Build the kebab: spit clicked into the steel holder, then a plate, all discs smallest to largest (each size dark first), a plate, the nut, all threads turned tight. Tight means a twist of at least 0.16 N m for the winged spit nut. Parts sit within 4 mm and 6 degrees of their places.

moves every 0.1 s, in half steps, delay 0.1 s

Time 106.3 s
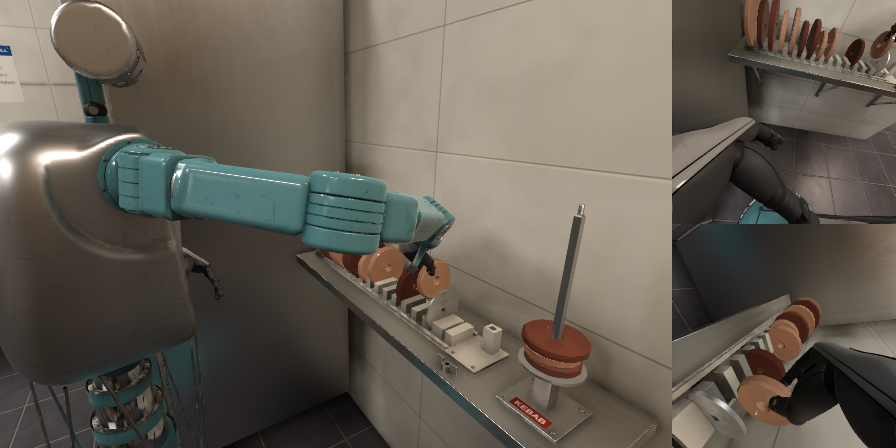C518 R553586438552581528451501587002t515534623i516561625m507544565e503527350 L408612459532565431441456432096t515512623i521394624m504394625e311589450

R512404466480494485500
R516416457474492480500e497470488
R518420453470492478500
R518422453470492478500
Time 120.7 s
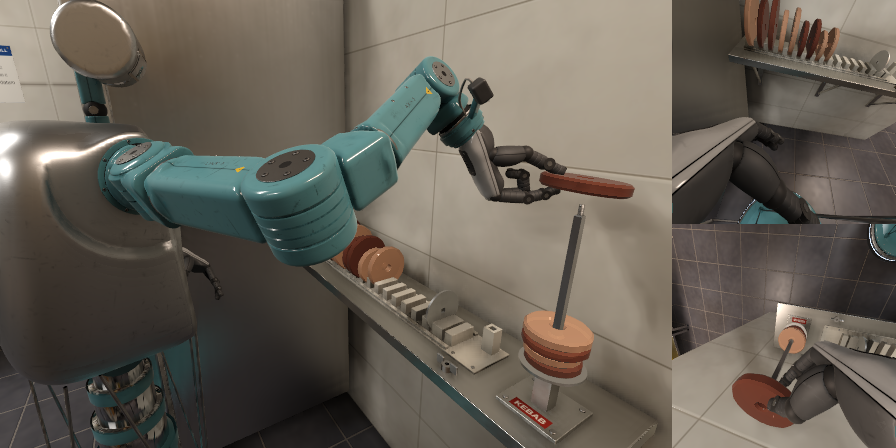C518 R578524374599511491489599501004t516533624i516559626m507545563e492520332 L408612459532565431441456432096t515512623i521394624m504394625e311589450

R504518502
R508538501
R508548501502500501500
R504550500502500505500
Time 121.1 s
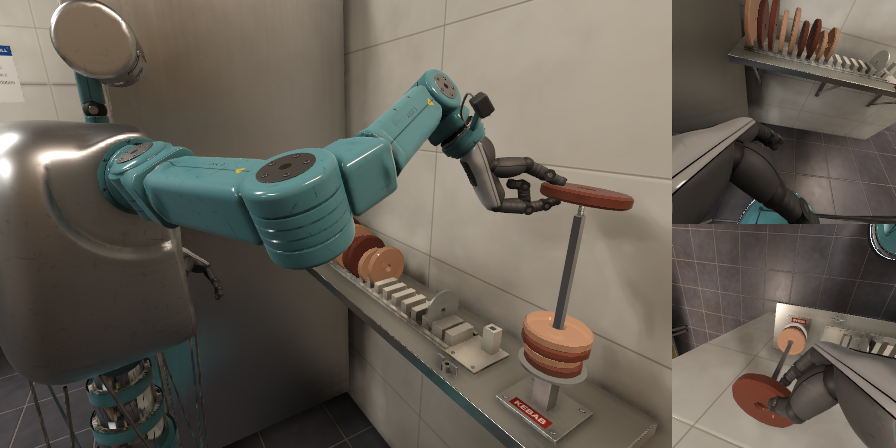C518 R579529374599512491488599502004t516533624i516559626m507545563e492520332 L408612459532565431441456432096t515512623i521394624m504394625e311589450

R500558500503500508500
R500570500505500509500
R500584500504500506500
R500596500
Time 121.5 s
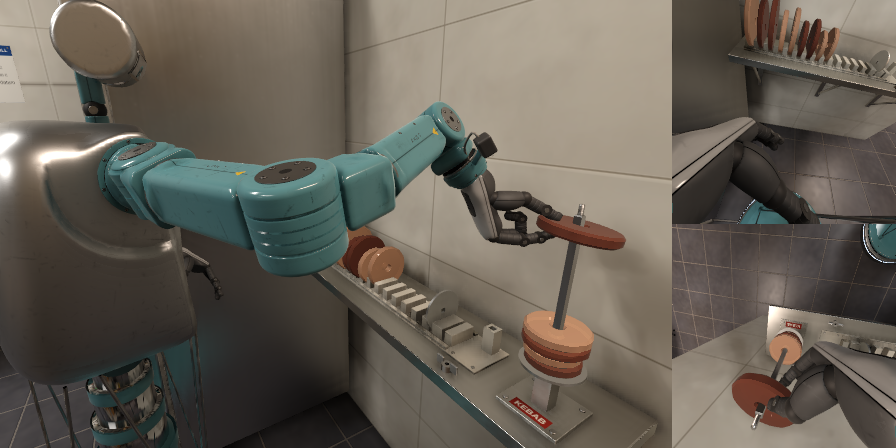C518 R579543375598517491483598504004t516533624i516559626m507545563e491522330 L408612459532565431441456432096t515512623i521394624m504394625e311589450

R500602500501500503500e496512498
R500602500e499512502
R500596500501500503500
R500586500
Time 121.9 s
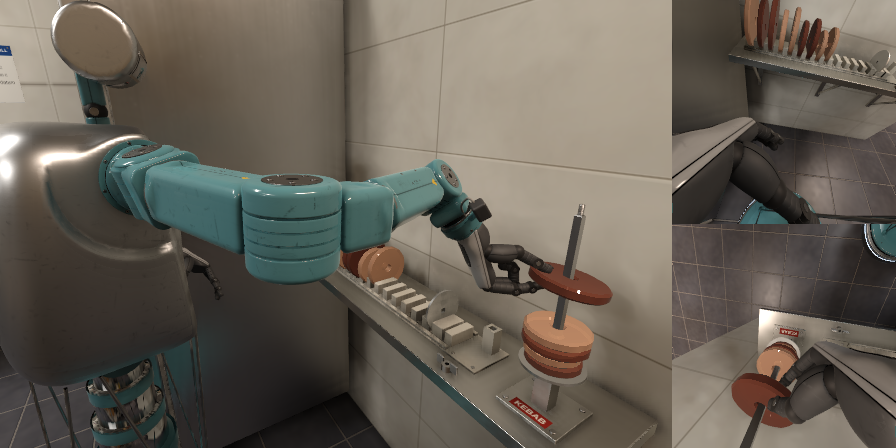C518 R579565375598519491482598505004t516533624i516559626m507545563e490524330 L408612459532565431441456432096t515512623i521394624m504394625e311589450

R500562500
R500538500
R500516500t505533485
hold
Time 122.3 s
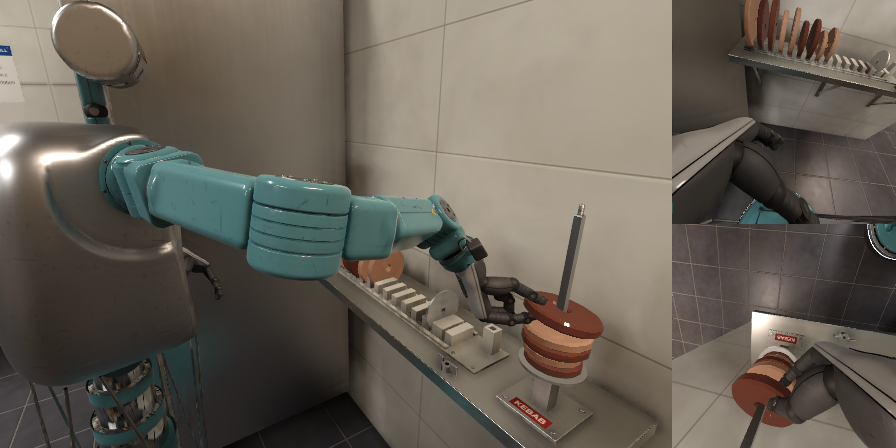C518 R579577375598519491481598505004t516533624i516559626m507545563e492525331 L408612459532565431441456432096t515512623i521394624m504394625e311589450

R500500500
hold
hold
Rt502517494i502483494 L502502501
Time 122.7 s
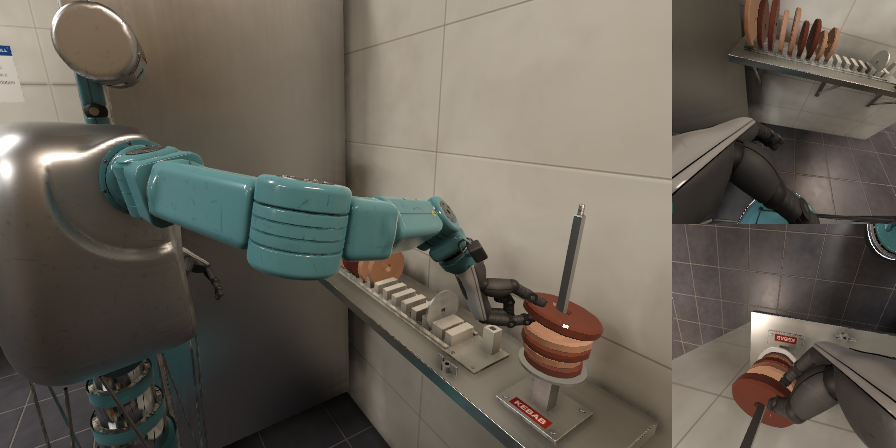C518 R579577375598520491481598505004t516533624i516559626m507545563e492525331 L408612459532565431441456432096t515512623i521394624m504394625e311589450

Rt499500500i500499500
R500498500t500499500i500501500
Rt500498500i501501500
Ri500501499
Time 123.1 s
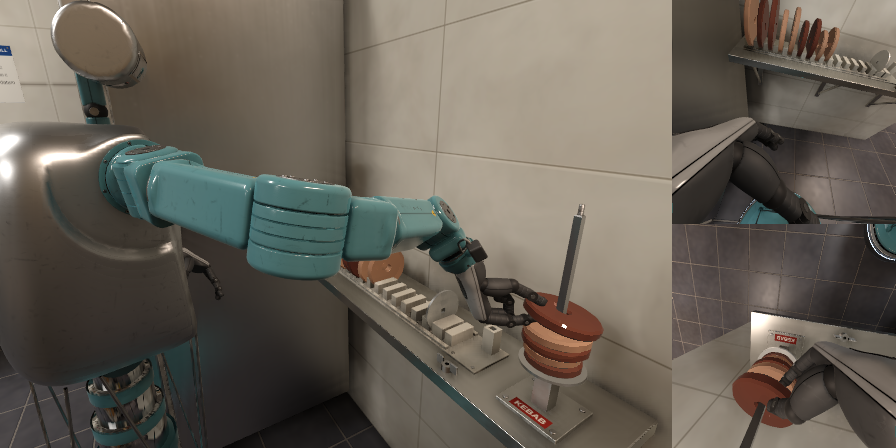C518 R579577375598520491481598505007t516531625i516562626m507545563e492525331 L408612459532565431441456432096t515512623i521394624m504394625e312590451

Rt500497500i500501500
Rt500497500i499504499m500500503
Rt500498500m500499504
Rm500499508
hold
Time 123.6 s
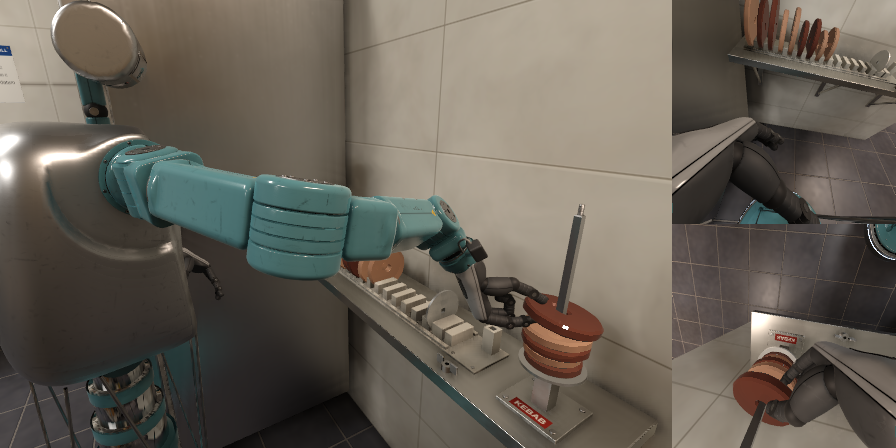C518 R579576375598519491481598505011t515528624i516565625m507544565e492525331 L408612459532565431441456432096t515512623i521394624m504394625e312590451

hold
Ri499501500m499500502
R496504500m499500502
R488512502
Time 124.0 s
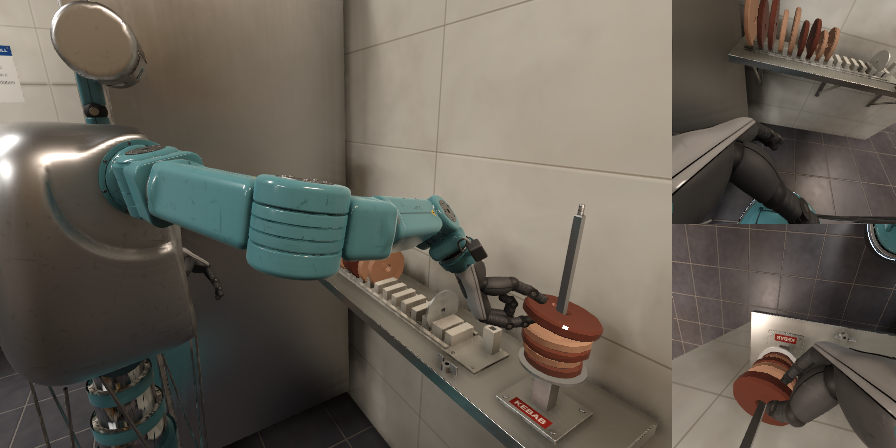C518 R579576375598519491481598505011t515528624i515566625m507543571e492525331 L408612459532565431441456432096t515512623i521394624m504394625e312590451

R484512502m500500502
R480506502
R478504501
R475506502
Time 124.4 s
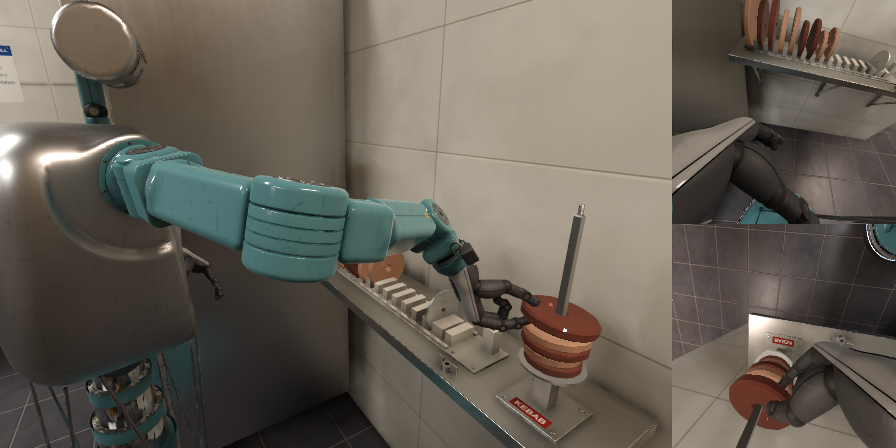C518 R576578375598519491481598505010t515528624i515564625m506543573e491525330 L408612459532565431441456432096t515512623i521394624m504394625e312590451

R466504509502500501500
R450500520504498502500i500499500
R441502540510492507500i500499500
R445510566518486510500i500499500
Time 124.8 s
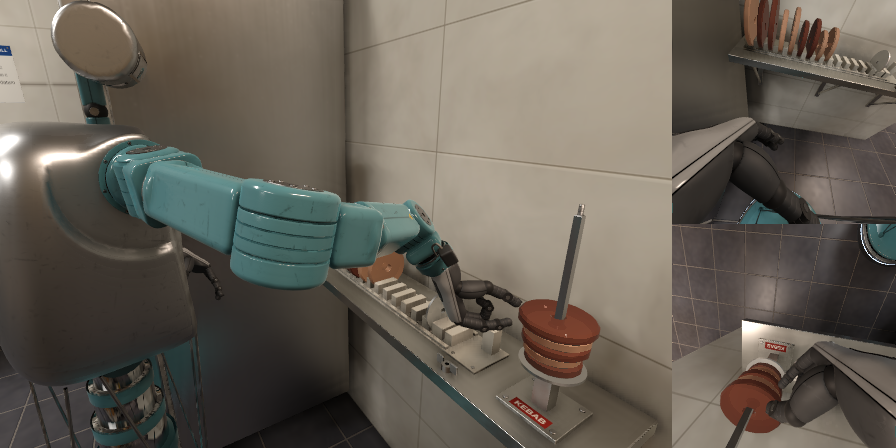C518 R568579377598520492480598506011t515528624i515567625m506543574e488525327 L408612459532565431441456432096t515512623i521394624m504394625e312590451

R450518585523482512500i500499500
R451520592524482515500
R451520592524480515500
R450520592524480515500
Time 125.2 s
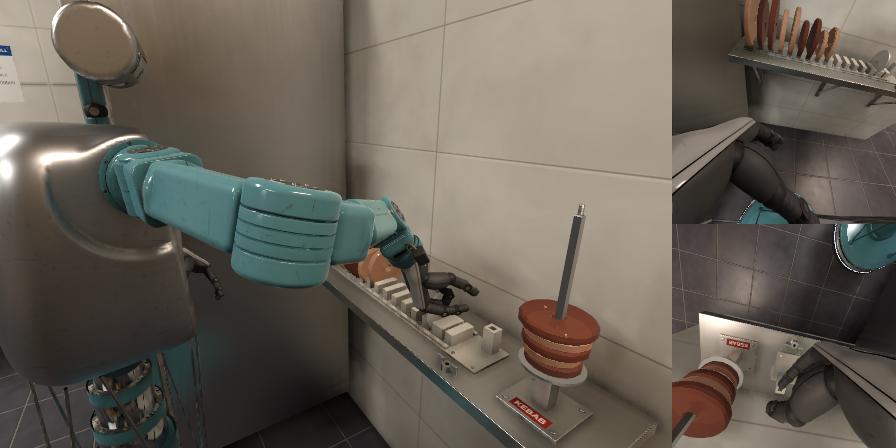C518 R557582394596528506471594518011t515528624i515566625m506543574e489525329 L408612459532565431441456432096t515512623i521394624m504394625e312590451

R450522590526482516500
R451522592526484516500
R451522592529486515500
R450520592530488515500
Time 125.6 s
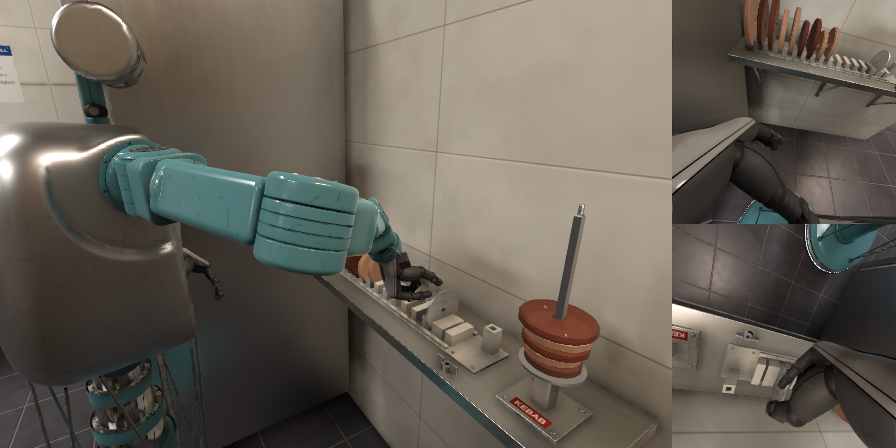C518 R546587414590535524458586530011t515528624i515566625m506543574e494525334 L408612459532565431441456432096t515512623i521394624m504394625e312590451

R450520592530492515500e528498541
R450520592532494516500
R450520590534498517500
R450522585533502519500
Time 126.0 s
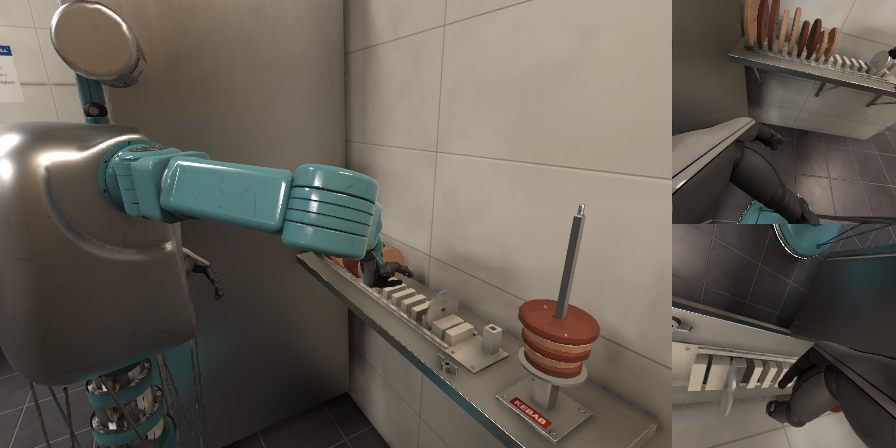C518 R536591434585538538448572545011t515528624i515566625m506543574e500525343 L408612459532565431441456432096t515512623i521394624m504394625e312589450

R454518582534506517500
R456518577534508517500
R456516572532510516500
R459514569531512518500
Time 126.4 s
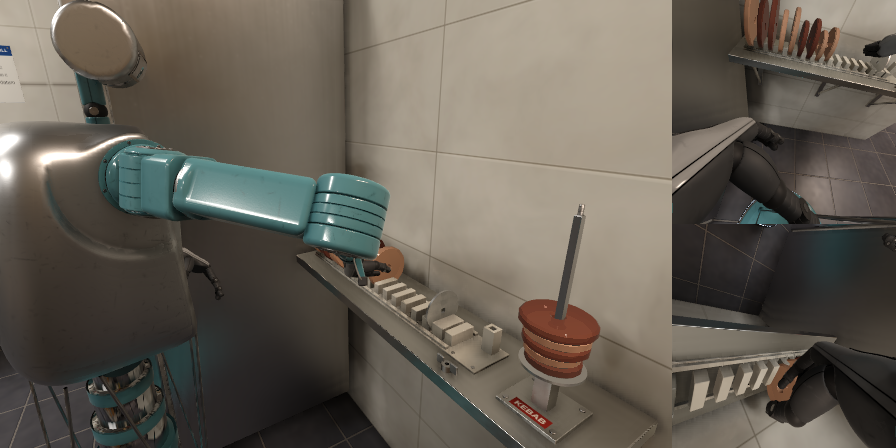C518 R525595452581538544442552563011t515528624i515566625m506543574e504531353 L408612459532565431441456432096t515512623i521394624m504394625e312589450

R460514568531514518500
R461514566531516518500e498558545
R461514566531514518500e495558548
R462514568532514516500
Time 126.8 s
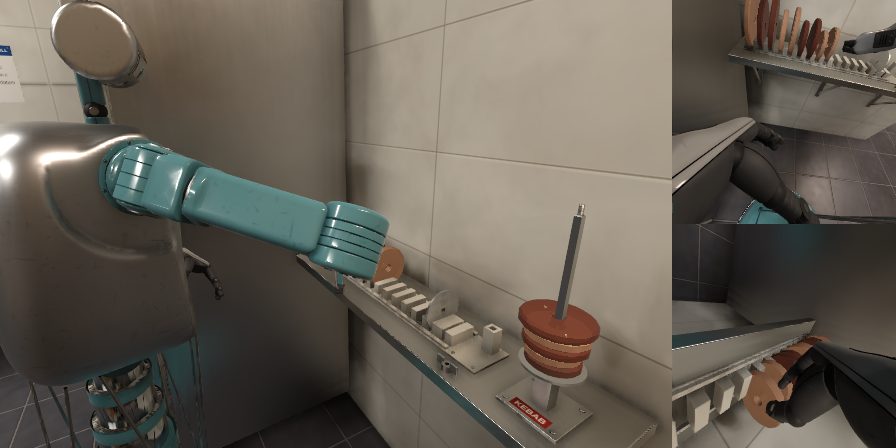C518 R517599467581539544444528578011t515528624i515566625m506543574e505542363 L408612459532565431441456432096t515512623i521394624m504394625e312590450

R468516565530514515500 L500500500
R480518561527512514500
R493516547518508510500
hold
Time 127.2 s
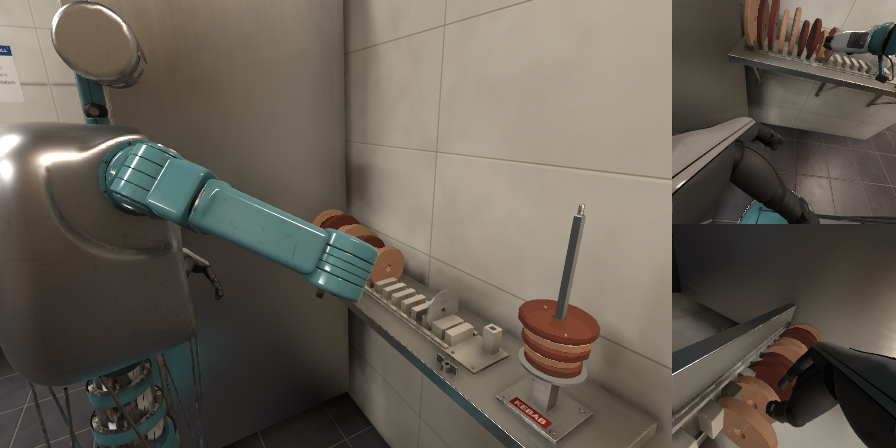C518 R510602481581539545450504587011t515528624i515566625m506543574e501556373 L408612459532565431441456432096t515512623i521394624m504394625e312590451

R500502504
hold
hold
R514506508
